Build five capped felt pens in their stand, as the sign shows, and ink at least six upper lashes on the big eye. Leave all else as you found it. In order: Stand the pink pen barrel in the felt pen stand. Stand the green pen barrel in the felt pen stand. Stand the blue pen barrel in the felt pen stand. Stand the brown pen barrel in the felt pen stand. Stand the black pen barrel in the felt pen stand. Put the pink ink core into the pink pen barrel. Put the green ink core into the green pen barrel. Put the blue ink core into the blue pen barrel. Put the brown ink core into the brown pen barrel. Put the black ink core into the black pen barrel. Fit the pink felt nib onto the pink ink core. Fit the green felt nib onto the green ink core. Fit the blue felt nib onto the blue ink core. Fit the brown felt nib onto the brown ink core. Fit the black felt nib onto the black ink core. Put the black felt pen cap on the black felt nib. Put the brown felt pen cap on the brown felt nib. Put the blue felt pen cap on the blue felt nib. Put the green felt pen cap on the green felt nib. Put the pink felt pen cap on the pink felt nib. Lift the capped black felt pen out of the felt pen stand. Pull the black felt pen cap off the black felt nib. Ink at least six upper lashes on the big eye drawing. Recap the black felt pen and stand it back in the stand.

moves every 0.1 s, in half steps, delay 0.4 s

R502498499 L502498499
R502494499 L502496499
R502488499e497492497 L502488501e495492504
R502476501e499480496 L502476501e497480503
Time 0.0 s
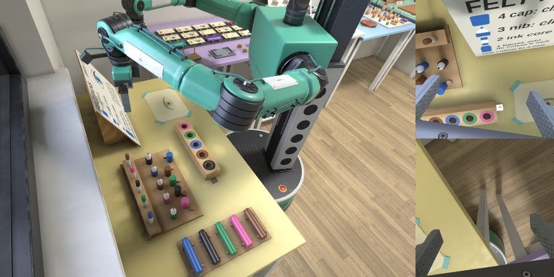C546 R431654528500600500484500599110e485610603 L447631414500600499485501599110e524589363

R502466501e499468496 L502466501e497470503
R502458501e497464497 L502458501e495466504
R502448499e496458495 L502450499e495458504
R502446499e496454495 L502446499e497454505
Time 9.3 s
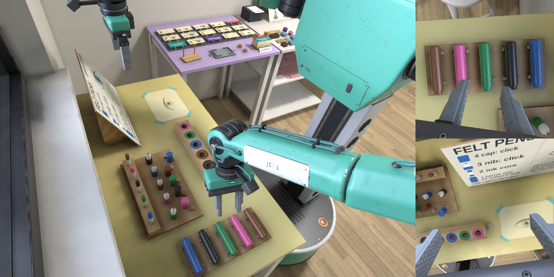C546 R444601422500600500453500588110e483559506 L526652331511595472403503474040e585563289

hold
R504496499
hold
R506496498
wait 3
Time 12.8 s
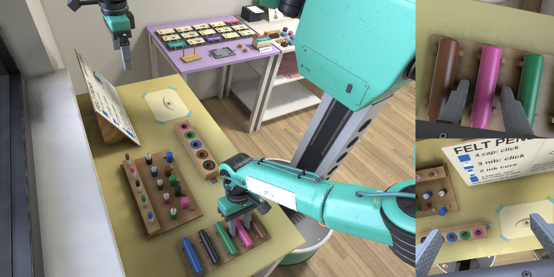C546 R445601422500600500453500588110e483558506 L538681331516594470411500453040e585580291

hold
L502494499
L502472501501500502500
L500450506503500503500
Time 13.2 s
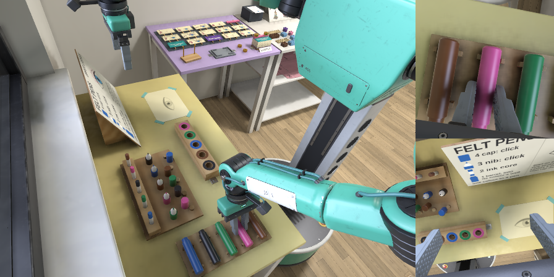C546 R445601422500600500453500588110e483558506 L538681331516594470411500453022e585580291

L487440527512496511500
L474444547520492517500e513482488
L468462562523492522500e518516490
L464478567526492526500e538574489
L464484567529490527500e553618495
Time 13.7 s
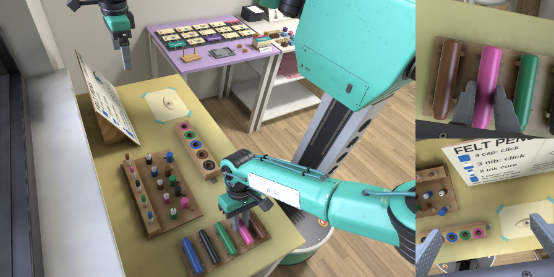C546 R445601422500600500453500588110e483558506 L538675332515594470411500454022e586577290

L465484565528490525500e554628507
L465484565526490526500e546622522
L465486565527490527500e539612532
L465488565527490527500e535604540
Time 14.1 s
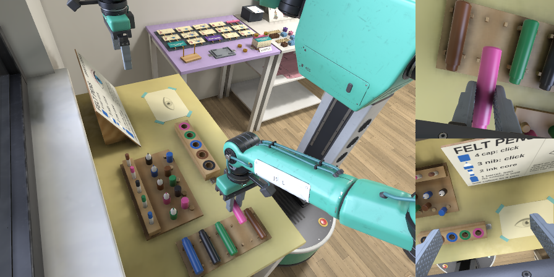C546 R445601422500600500453500588110e483558506 L531667344501599487415495448022e591581287

L463488565526490526500e530596545
L465488565526490526500e526588551
L465488565526490526500e525582555
L465488565527490527500e525576557
